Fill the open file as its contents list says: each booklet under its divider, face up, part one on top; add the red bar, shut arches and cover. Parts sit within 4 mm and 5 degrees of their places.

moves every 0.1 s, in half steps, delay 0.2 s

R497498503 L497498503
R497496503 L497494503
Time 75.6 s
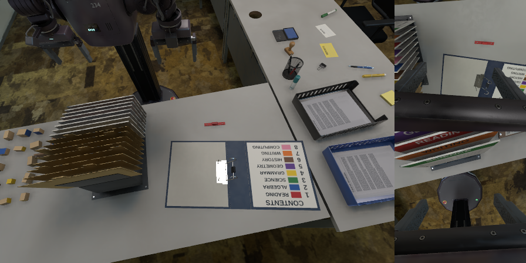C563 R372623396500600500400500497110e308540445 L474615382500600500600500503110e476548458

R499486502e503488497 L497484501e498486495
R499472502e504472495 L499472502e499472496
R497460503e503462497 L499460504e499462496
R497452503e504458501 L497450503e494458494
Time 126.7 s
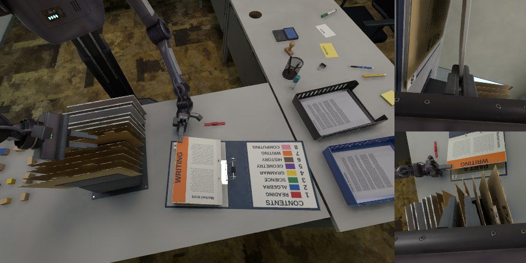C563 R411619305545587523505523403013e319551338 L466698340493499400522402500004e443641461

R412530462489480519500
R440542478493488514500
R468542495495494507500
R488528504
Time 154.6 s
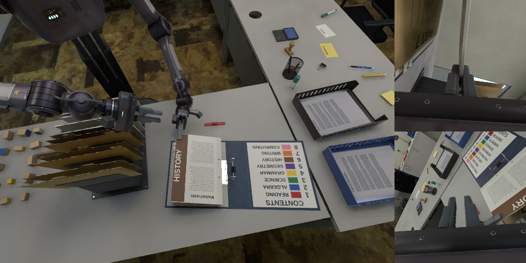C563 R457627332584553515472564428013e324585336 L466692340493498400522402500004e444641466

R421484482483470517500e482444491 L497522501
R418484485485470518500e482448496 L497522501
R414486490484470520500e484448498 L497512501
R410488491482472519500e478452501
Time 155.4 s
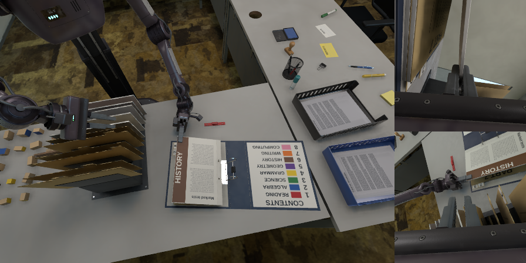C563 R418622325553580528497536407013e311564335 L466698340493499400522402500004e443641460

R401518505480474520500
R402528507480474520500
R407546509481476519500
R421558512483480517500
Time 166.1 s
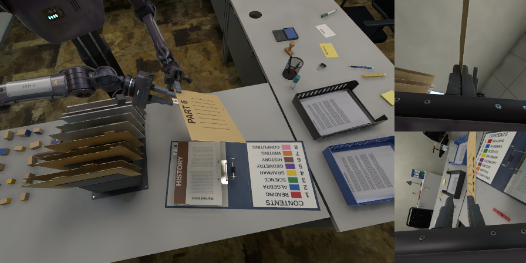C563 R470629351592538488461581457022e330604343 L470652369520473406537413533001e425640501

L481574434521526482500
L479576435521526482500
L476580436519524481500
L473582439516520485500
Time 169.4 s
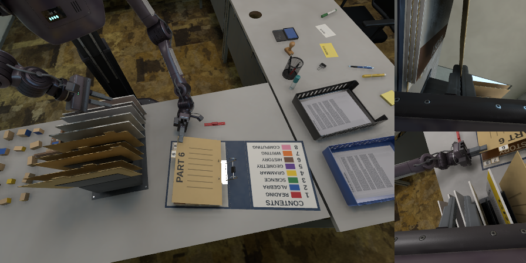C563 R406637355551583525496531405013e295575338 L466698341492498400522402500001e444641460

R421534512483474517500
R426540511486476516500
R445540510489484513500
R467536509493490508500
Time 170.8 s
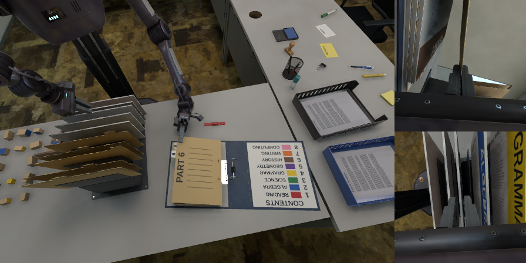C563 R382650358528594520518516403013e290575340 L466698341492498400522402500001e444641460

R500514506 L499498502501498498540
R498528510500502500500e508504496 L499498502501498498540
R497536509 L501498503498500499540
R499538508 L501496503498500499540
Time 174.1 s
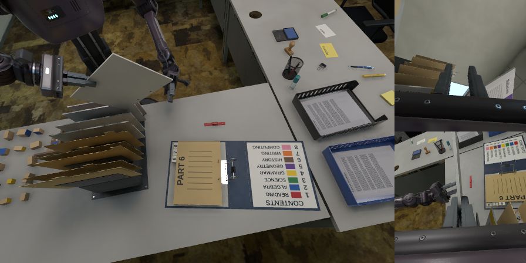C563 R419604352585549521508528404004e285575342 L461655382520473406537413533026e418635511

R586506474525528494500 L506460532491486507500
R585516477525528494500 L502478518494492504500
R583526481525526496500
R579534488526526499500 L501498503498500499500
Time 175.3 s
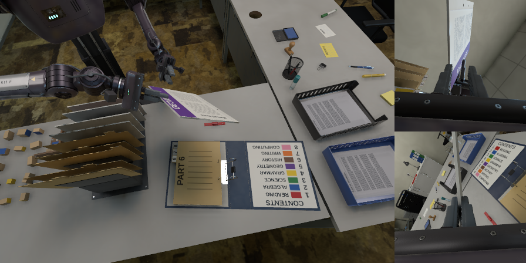C563 R472626348592538493465576445004e332598341 L463646389532468411539418543026e408631515

R527534527513510498500e535522521
R510518514507506498500e517512512
hold
hold
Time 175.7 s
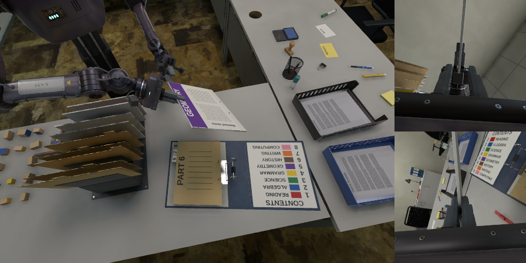C563 R479634353592538488461581457004e340604345 L463646390532468411539418543026e408631515

hold
hold
hold
L496498501
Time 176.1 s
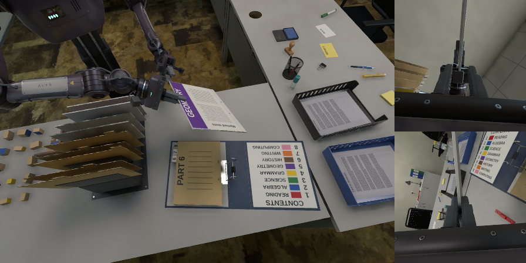C563 R479635353592538488461581457004e340604346 L463646389532468411539418543026e409631515

R496496501
R496496501499500497500
R496496501
hold
hold
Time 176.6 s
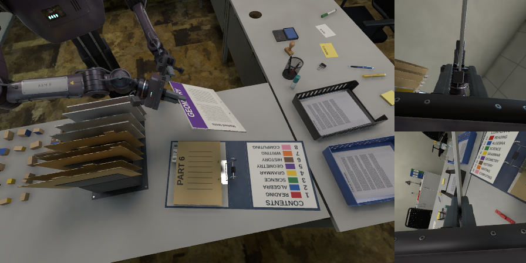C563 R479634353592538488461581457004e340604345 L463646389532468411539418543026e408631515

L504494484
L510486467
L512482455
L513482453
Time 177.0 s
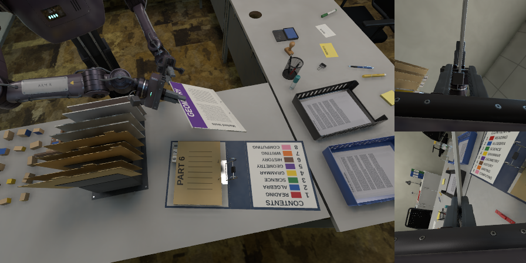C563 R479634353592538488461581457004e340604345 L465644385532468411539418543026e410633513

L510482459
L507486469
L502492484
L499496496
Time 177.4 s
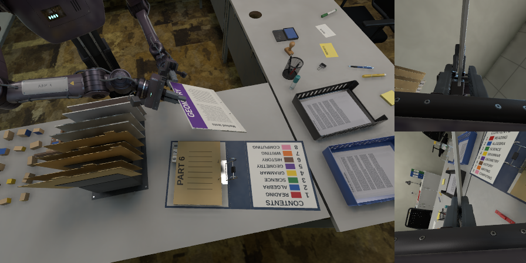C563 R479634353592538488461581457004e340604345 L467641376531468411539418543026e413637506

hold
L497498501500500500474
hold
hold
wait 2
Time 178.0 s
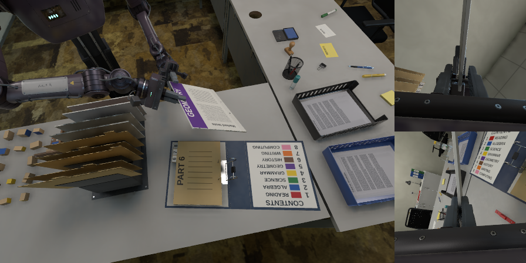C563 R479634353592538488461581457004e340604345 L467641376532468411539418543019e413638506

hold
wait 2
R496498501500500500518
hold
hold
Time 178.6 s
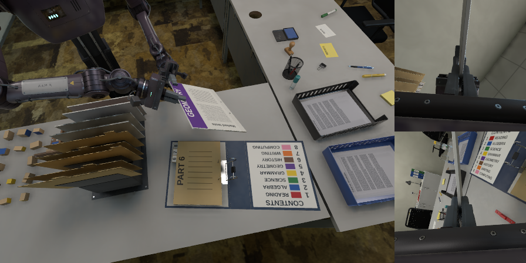C563 R479635353592538488461581457004e340604345 L467641376532468411539419543004e413638506

hold
hold
hold
R496498501
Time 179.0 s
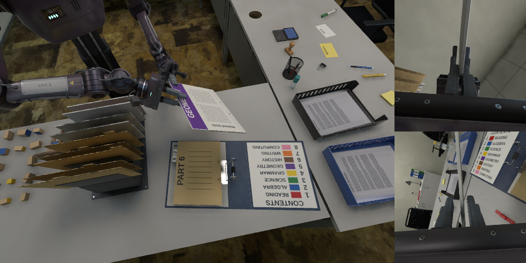C563 R479634353592538488461581457022e339604345 L467641376532469410540418542004e413638506

R487492500 L503498503
R477486498 L509502503
R466480494 L516506504
R460478494 L516512502499500497500
R465480496 L506528483505506493500
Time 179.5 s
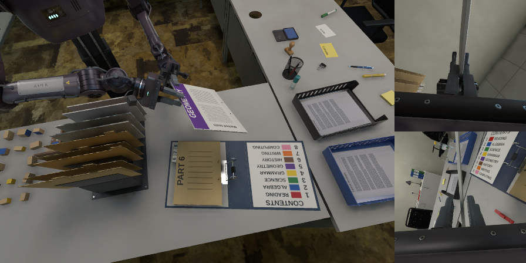C563 R474631352592538488461581457022e335603344 L471643377532469410539418542004e414638505

R477486498 L491544461511512487500
R490494498 L482560445516518485500
R496498501 L481570436519520481500
L479574433522522480500
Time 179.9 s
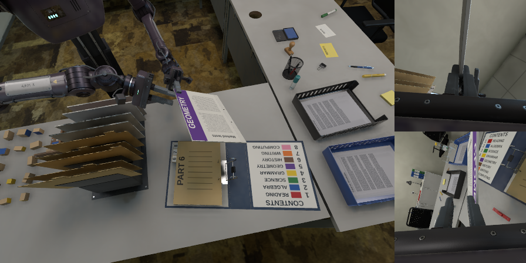C563 R470629351592538488461581457022e331602342 L469652369522474406537413532004e423640500

L478576432522522480500
L475578434521520482500
L474578435519518483500
L470578442514514486500
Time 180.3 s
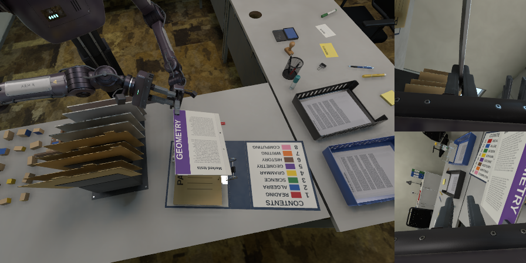C563 R470629351592538488461581457022e331602342 L465672352501491400527404509004e437641488

L469572451510510489500
L471558464506506494500
L476538479
L486518493
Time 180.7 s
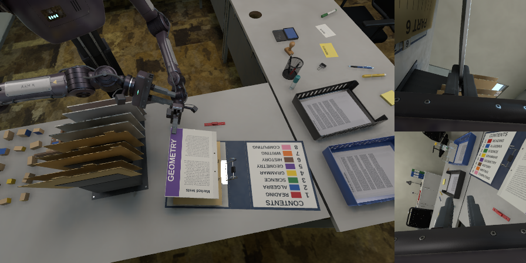C563 R470629351592538488461581457022e331602342 L460686342494499400522402500004e441642473

hold
L499496502
hold
hold
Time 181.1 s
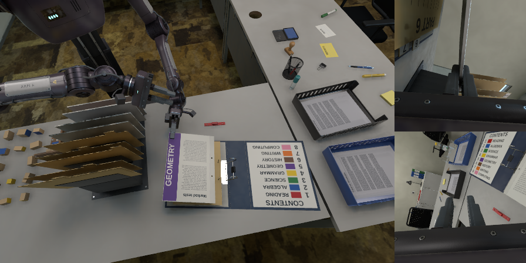C563 R470629351592538488461581457022e331602342 L458689341494499400522402499004e440643471

hold
hold
R496498499
hold
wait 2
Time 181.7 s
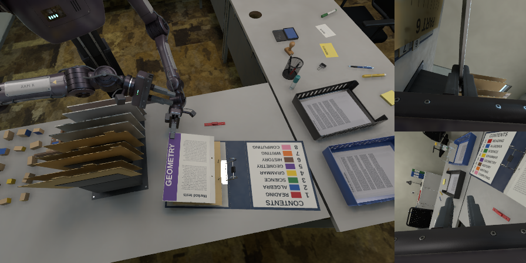C563 R470629351592538488461581457022e330602342 L458689341494499400522402499004e440643471

R501510485497494503491 L511496500
R506524470492486505500e510484495 L524498498
R510530459488480509500e520474492 L530498498497502497500
R514526456484476514500 L528500499
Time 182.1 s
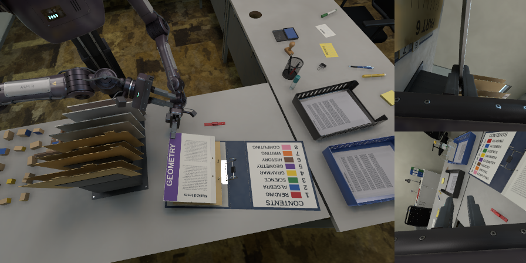C563 R471633347591540493462578451022e331601342 L462689341493499400522402500004e441642470

R511516464483474517500 L522502499
R506504472482474519500 L510506502
R501494479482476521500 L504508501
R498486482481476523500 L497510501
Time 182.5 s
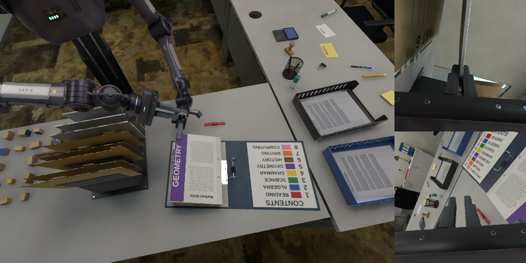C563 R474636339587549503464568436013e338593341 L466690340493499400521402500004e444641467

R493478483481478523500 L496516501
R488474485481478523500 L497520501
R480470484481478523500 L497522501
R472468483481478523500 L497522501
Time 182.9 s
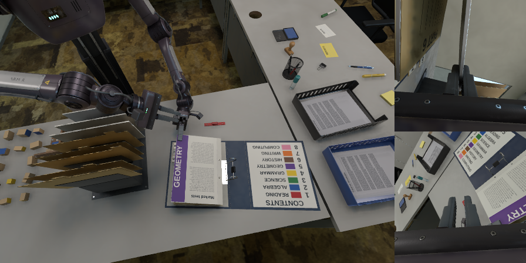C563 R473632335574566510467549420013e346581341 L466695340493498400521402500004e443641463

R461466479481478523500 L497510501
R451464476482478521500
R436464466484476522500e507436509
R424468458484476522500 L497496501
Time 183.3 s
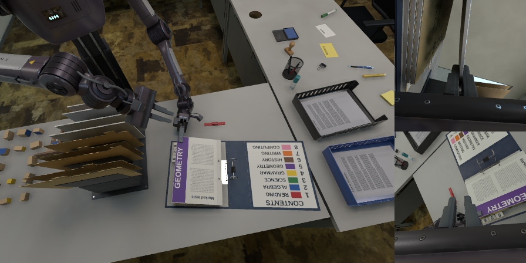C563 R466626330562577511473534410013e349568342 L466698340493499400521402500004e443641460

R414472450487476519500
R407480445490478516500
R406484443491480514500 L497496501
R406488443493480512500
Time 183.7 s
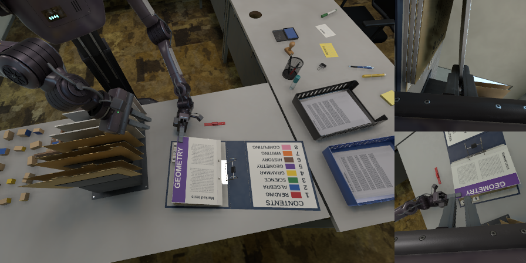C563 R446619318548587512488521403013e345557342 L466698340493499400521402500004e443641460

R407492445496480511500
R409494446496482511500e492478504
R408496443497484509500e492478504
R407498445497484508500
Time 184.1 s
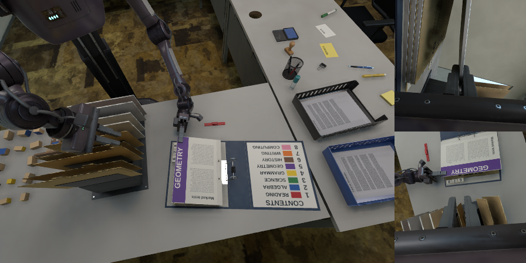C563 R426618304538591515500516401013e339552341 L466698340493499400521402500004e443641460

R405504445497484508500
R407508445497486508500
R413510447500486506500
R419514454501486504500
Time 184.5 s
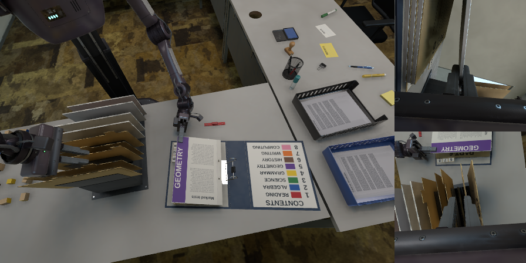C563 R406619291532593518511515402013e337549341 L466698340493499400521402500004e443641460

R439518469499490504500
R459522483499494504500
R477514494
hold
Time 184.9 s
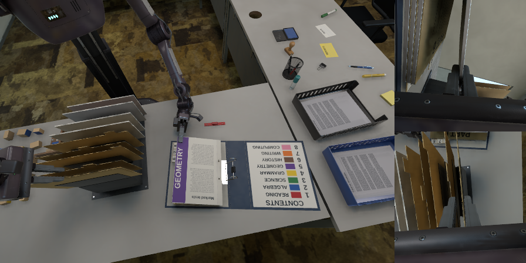C563 R396622284528594520517516403013e339551341 L466698340493499400521402500004e443641460

hold
R497500508
hold
hold
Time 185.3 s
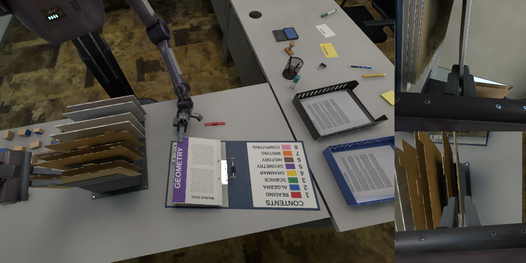C563 R395623284528594520517516403013e339551341 L466698340493499400521402500004e443641460

hold
hold
R497500508
R498500510 L499494504
hold
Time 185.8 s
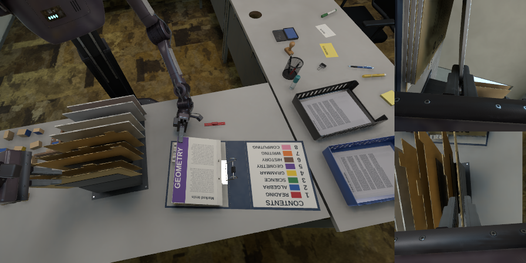C563 R395623284528594520517516403013e338551341 L466698340493499400521402500004e443641460

hold
hold
R497516508 L499496502498500499540
R496530511 L499496502498500499540
R493538512 L499496502498500499540
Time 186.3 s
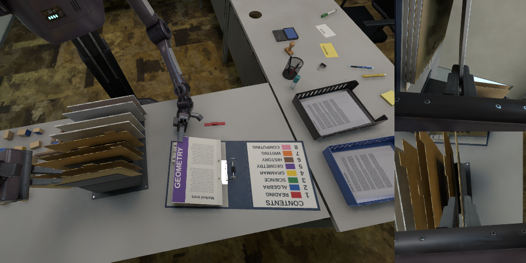C563 R395623284528594520517516403013e338551341 L466698340493499400521402500004e443641460

R494538511 L497496503498500499540
R496538511 L497498503498500499540
R497530509 L499498502498500499540
R499516508 L499496502498500499533
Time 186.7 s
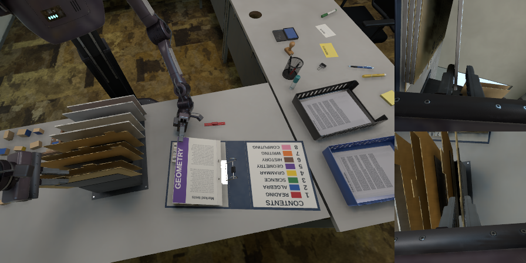C563 R394632286528594520517516403013e334555339 L466698340493498400521402500033e443641460

R498506506
hold
R496498505500500500487
hold
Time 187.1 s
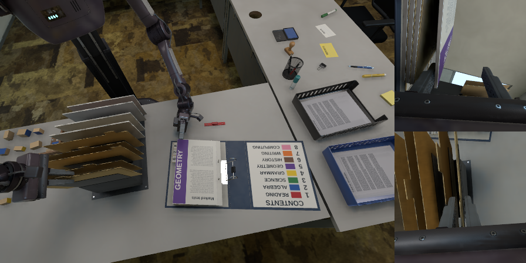C563 R394636287528594520517516403013e333556338 L466698340493498400521402501073e443641460

R499498504
hold
hold
hold
R496494505 L497498503
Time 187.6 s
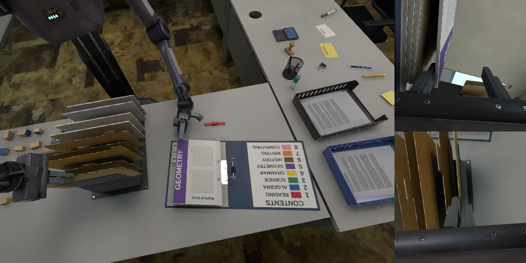C563 R395636286528594520517516403001e334556338 L466698340493498400521402501073e443641460

R497474501501502498500 L483498511500506500500
R496448499502502494500 L467496520500514500500
R495422496504502484500e488474504 L458496527500520500500
R493406495505504474500e467470503 L456496533500520500500
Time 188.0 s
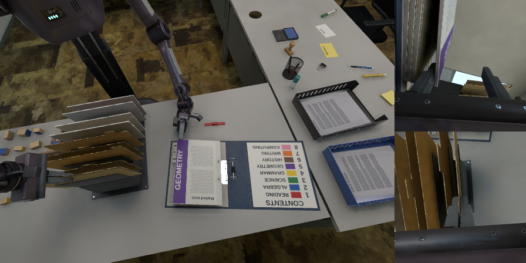C563 R395632286529594520517516403001e333554339 L464698341489498401521402500073e444640462

R494410494505504468500 L469482546499512502500
R496422492507506464500 L485466558497504503460
R500434494507506462500 L498448565492492505460
R505438493507506464500 L506432566488484510460
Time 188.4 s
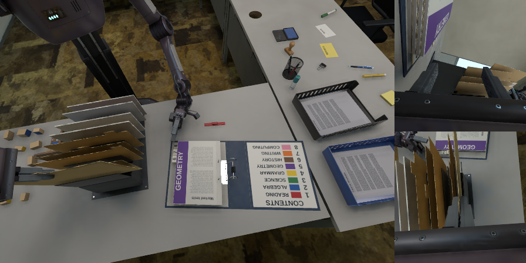C563 R394613284547585523517516403001e322549339 L457695350479497402522402498073e446640473

R510438497507506464500 L509422565484478514460e449502588
R515436499505506462500 L514414562482476515471e437500581
R526430499503506461500 L512412562482474515500
R538422501502508465500 L512414562482474515500
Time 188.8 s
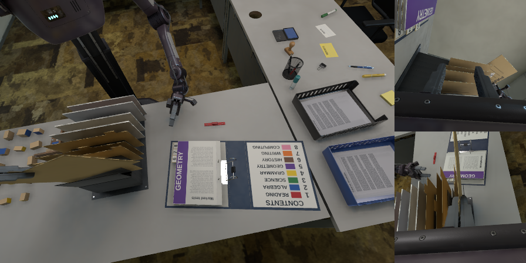C563 R396598282572565524518516403001e310554337 L458678365494486401530405512033e436640494

R557416508501508468500 L513416564484474515500
R572414513499508474500 L515416565484474515500
R581420518496508482500 L514418562482474515500
R587430523496510488500 L513424558482476515500
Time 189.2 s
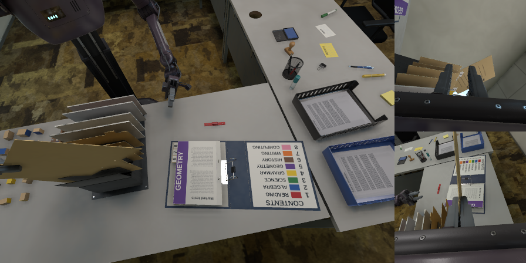C563 R408580282587546520515513402001e307559337 L460659379515475404536411529025e420636508

R594444529498512493500 L508442548485482512500
R595458532499514496500 L505460534491488507500
R596478539503518499500e537500498 L505478517495492502500
R594498545506520502500
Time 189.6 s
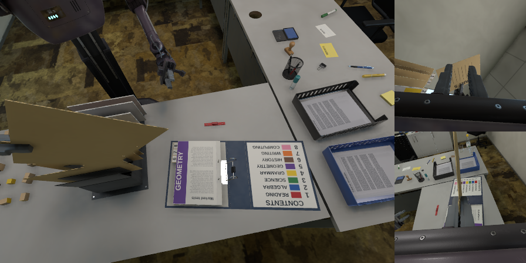C563 R428568288591541511507511401001e314559336 L462646389530468410538418542025e408632515

R585524552509524505500 L499500502
R574548554513526505500
R559564553518526504500
R547576553520526503500
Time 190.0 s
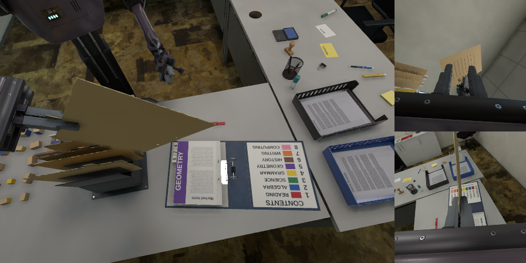C563 R447573298590543498489518402001e320563335 L463646389531467411538418543025e407632515

R538582554521526501500
R533584555522524499500e515546499
R532586558524522498500e518548502
R530586560525522496500e518552504
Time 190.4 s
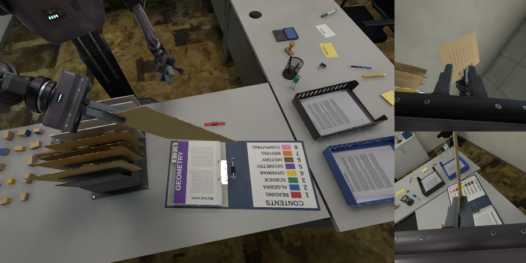C563 R457591310588546488470533410001e324573335 L462646389531467411538418543025e407632515

R529582561525520496500 L499498502
R528580563525516494500
R529578568526514492500
R530576570529514491500
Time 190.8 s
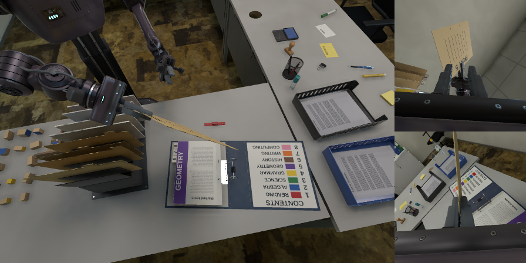C563 R463607321587547483459548422001e328585337 L463646389531467411538418544025e407632515

R532570575529514489500e529556521
R534566576529512489500e530554524
R535560579528508487500e530556528
R536550577527506484500e529556532
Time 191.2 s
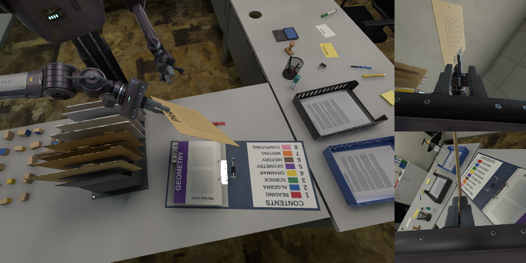C563 R470624337588545484456566439001e334598341 L463646389531467411538418543025e407632515

R528536563522506487500e524544528
R520520545516504491500
R509508522508500495500
hold
